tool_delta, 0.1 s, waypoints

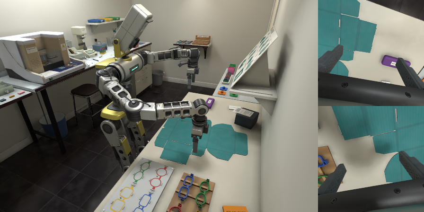R 181 627 758, 3 100 7, 35 -8 93, 110. L 213 511 1237, 0 100 0, 37 0 93, 110. Base. Camera 736, -1 48 88, 100 2 0

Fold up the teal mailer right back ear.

R500493504501500500500 L500500500
